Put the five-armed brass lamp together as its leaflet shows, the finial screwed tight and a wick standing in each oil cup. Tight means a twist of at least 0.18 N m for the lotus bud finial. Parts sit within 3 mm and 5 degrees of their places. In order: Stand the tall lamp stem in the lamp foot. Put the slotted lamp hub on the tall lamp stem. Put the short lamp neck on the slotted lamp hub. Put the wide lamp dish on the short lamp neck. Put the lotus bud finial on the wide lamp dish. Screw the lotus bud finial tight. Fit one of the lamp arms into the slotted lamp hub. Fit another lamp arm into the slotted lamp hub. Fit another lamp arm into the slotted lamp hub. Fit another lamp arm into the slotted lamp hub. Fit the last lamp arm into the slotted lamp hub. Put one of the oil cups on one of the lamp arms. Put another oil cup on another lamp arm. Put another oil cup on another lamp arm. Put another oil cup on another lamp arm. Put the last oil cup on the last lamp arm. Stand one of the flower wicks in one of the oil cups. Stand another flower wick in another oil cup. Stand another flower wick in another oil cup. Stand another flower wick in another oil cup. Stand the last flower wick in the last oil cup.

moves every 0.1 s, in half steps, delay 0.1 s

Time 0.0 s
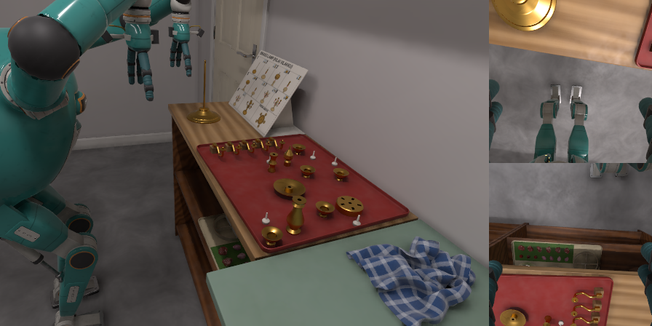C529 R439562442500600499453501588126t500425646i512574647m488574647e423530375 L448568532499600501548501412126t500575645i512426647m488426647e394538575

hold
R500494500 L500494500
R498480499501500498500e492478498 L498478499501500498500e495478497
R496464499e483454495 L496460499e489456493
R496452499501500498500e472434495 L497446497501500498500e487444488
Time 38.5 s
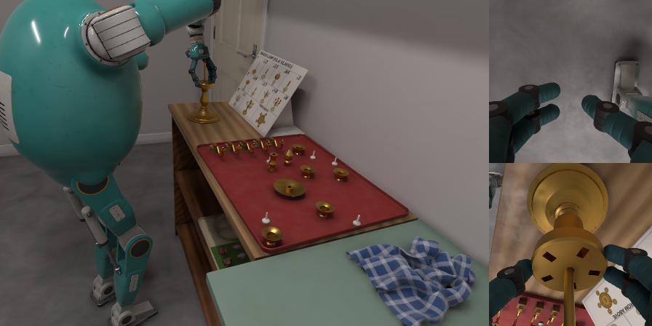C529 R465589573523596482564499577064t500457646i512538646m488539647e470511515 L348727567500600500570500428020t500519646i512482647m488482647e325599582

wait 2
R500500500t500511499i500492499m500491499
Rt500499500i500499500m500499500
Rt500499500i500502500m500502500
Rt500498500i500503500m500503500
Rt500497500i500504500m500504500
Rt500493500i500509500m500509500
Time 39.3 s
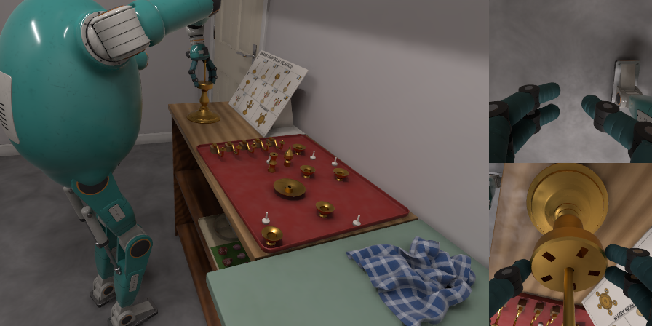C529 R465589573523596482564499577070t500454646i512540646m488541647e470512515 L348727567500600500570500428020t500519646i512482647m488482647e325599582

Rt500492500i500511500m500510500
Rt500495500
hold
hold
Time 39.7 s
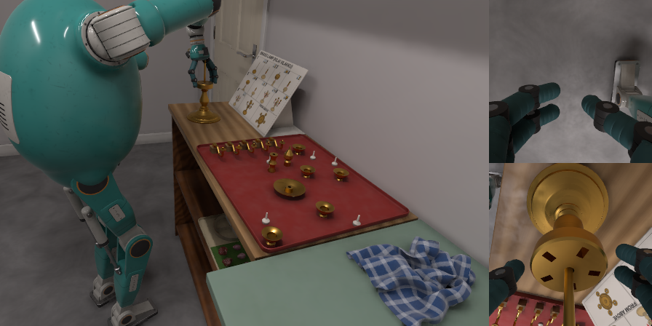C529 R465589573523596482564499577088t500447646i512551647m488551647e470512515 L348727567500600500570500428020t500519646i512482647m488482647e325599582

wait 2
R491492505
R478478515
R464464526
R455452534
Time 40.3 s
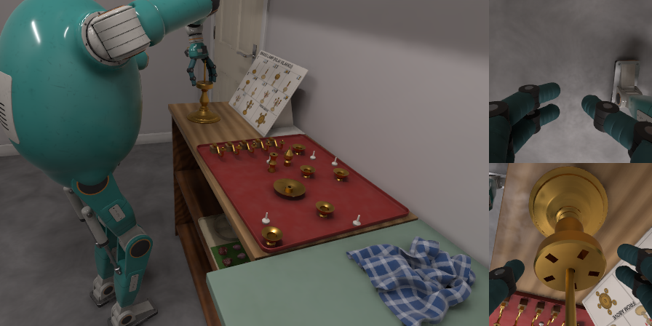C529 R463587575523596482564499577088t500447646i512552646m488551647e468511516 L348727567500600500570500428020t500519646i512482647m488482647e325599582

R464456526501500501500t500501500i500499500
R493470501501498501500
R528484468503496503500t500504500i500498500m500499500
R558494439504496504500t500508500i500495500m500495500e576462441
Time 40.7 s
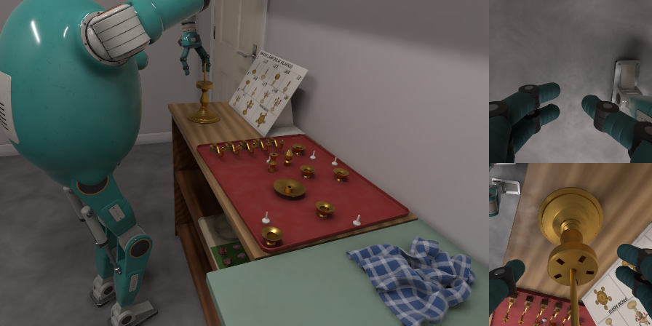C529 R456578579523596482563499578087t500448646i512551646m488551647e463509518 L348727567500600500570500428020t500519646i512482647m488482647e325599582

R577500421504494504500t500501500i500499500m500499500e588462421
R585500413503492506500t500505500i500494500m500495500e590472409
R588500410504492507500t500499500i500496500m500497500e586482401
R588502410504494507500t500502500i500497500m500496500e577488396
